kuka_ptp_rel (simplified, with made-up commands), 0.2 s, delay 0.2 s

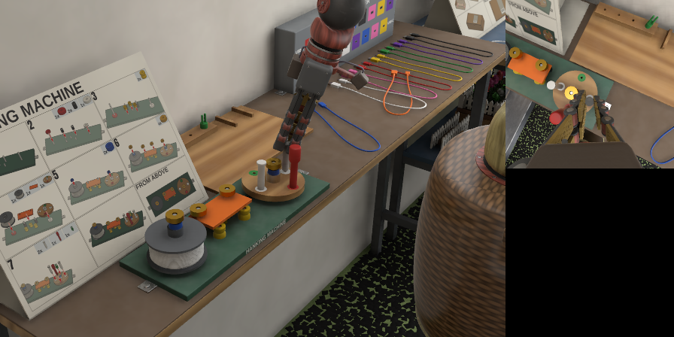R joints -4 -11 49 114 36 14 -54, 461 73 98, 26 16 -95, 42 -91 -4, 14. Torso joints 258. Base. Camera -178 1136 761, 48 -71 -51, -83 -56 0

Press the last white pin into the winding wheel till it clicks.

PTP_REL {A1 0.03, A2 -0.31, A3 1.63, A4 -0.88, A5 1.15, A6 -0.33, A7 -1.20}
GRIP(0.2)
